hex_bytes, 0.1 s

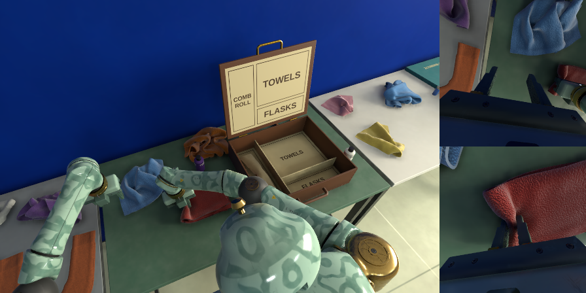R -178 903 480, 11 99 5, 92 -13 37, 17. L -398 730 418, -8 98 20, 92 0 38, 59. Base. Camera 924, -3 75 66, 100 5 0

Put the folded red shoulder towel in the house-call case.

8028177E07F1805802EBD80080080080080080076E800800800
